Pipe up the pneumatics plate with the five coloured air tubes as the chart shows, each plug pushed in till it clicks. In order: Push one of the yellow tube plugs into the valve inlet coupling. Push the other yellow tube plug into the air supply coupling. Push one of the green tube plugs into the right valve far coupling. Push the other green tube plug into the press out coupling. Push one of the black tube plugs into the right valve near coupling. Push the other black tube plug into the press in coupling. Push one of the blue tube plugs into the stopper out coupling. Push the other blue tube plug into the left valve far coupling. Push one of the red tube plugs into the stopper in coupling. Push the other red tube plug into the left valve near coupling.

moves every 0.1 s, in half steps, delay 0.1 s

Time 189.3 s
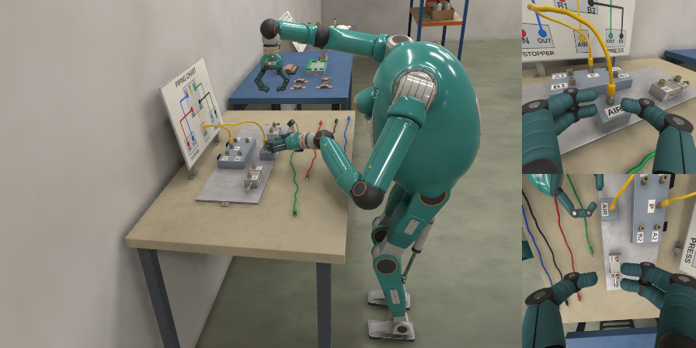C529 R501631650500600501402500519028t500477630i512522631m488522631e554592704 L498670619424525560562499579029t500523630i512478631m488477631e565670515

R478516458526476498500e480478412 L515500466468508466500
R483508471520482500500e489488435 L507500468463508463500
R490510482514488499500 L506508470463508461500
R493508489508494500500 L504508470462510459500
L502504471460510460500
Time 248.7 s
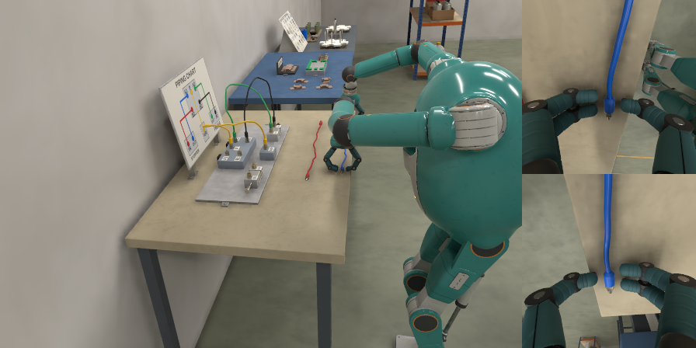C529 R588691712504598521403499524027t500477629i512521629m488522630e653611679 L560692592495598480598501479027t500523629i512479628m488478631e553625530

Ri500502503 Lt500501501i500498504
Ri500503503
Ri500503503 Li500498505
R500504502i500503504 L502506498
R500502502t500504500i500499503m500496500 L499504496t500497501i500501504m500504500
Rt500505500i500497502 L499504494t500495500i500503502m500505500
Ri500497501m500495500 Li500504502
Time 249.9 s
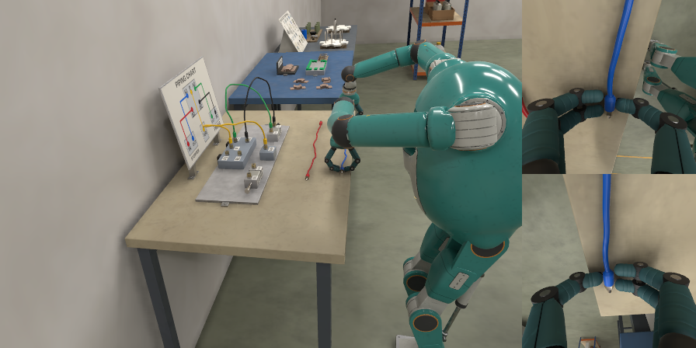C529 R588691713505598520403500524013t500484629i512514629m488514630e653611679 L559692592495598480598501479013t500516629i512486629m488487631e552625529

Rt500504500i500496501m500495500 Lt500499500i500503502m500505500
Rt500499500i500496501m500501500 L502504500t500502500i500503502m500499500
Rt500500499i500501501m500499500 Lt500497498i500501500m500503498
R502504502t500508494i500495497m500493496 Lt500488493i500507497m500510494
Rt500517489i500490494m500486492 Lt500480487i500512493m500516490
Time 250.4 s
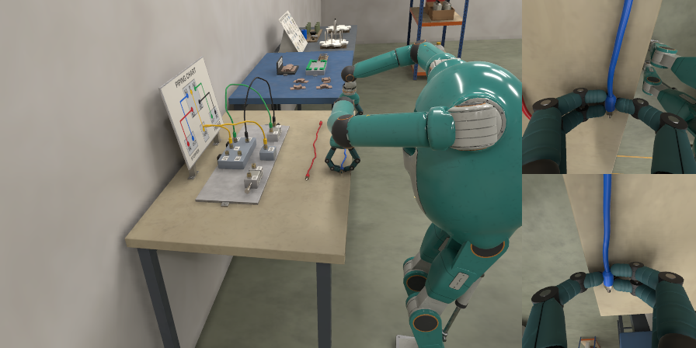C529 R588691713505598520403500524010t500485630i512510630m488512631e653611679 L559692592495598480598501479010t500516629i512489629m488489631e553625529

Rt500521485i500484491m500482489 Lt500479485i500515492m500517489
Rt500520486i500484491 Li500516491m500518488
Rt500520485i500483490m500482489 Lm500519489
Rt500520485 Lt500480486
Rm500481489 Lt500480485
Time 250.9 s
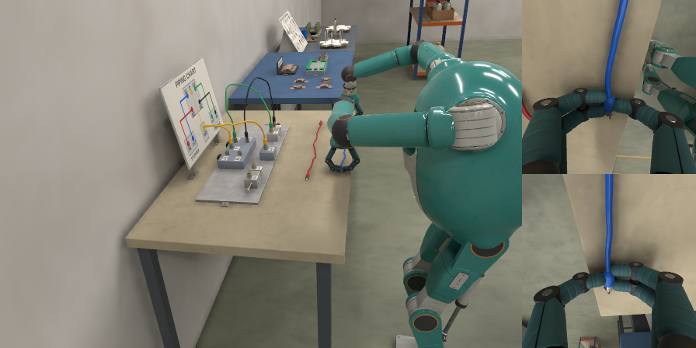C529 R588691713505598520403500524006t500488628i512510629m488511630e653611679 L559692592495598480598501479006t500512628i512489628m488490630e553625529

hold
hold
hold
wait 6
R502498500 L500498500
R502492500 L500492500
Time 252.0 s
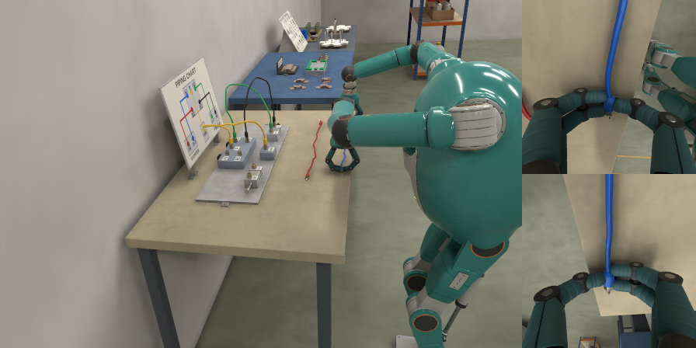C529 R588691713505598520403500524006t500488629i512510630m488511630e653611679 L559692592495598480598501479006t500512629i512489629m488490630e553625529

R499480496498502500500t500520486i500483490 L500482498t500481486i500516492
R496470491498506502500t500517489i500486492m500484491 L497472497504496499500t500484489i500513493m500516491
R489460478495514503500t500516490i500487493m500485492 L494462493508492500500t500485490i500512494m500515492
R482454465489524505500 L491456488514488499500
R473450451485534507500 L486456483520482498500e463484447
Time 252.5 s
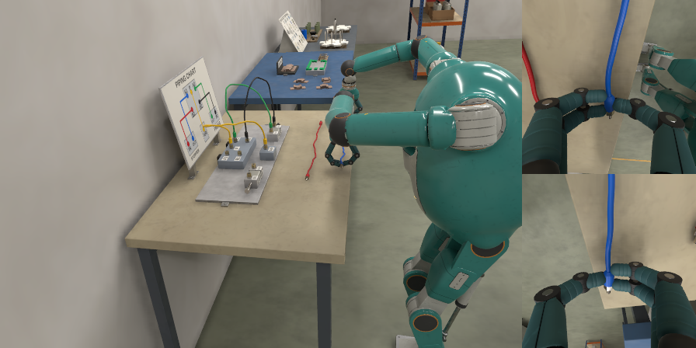C529 R586683709504599517405499531005t500488629i512510631m488511631e653606679 L559684591496599484599501483006t500513629i512489630m488490631e550623527

R468450438482540510500 L483460479524478499500
R463450426478544513500 L481458478529476500500
R460454423479548515500 L480460476531474499500
R453458418479548517500 L476462475531472499500
R446462416480546521500 L474466475529474500500
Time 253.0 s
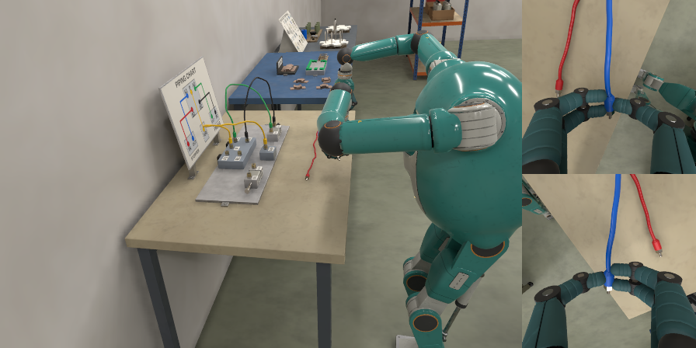C529 R575669687494600497429498570005t500488629i512510631m488511631e652601679 L553671584497599512600502510006t500513629i512489630m488490631e539621504

R439468413481544523500e498494500 L468470476530474504500
R434470408481544527500 L464472475530474506500
R430474407484542528500t500516489 L462478476528474508500
R428480406484542528500t500518487i500485491m500483490 L459482474528472508500
R424482408487540532500t500516489i500486492m500485491 L458482477529474510500
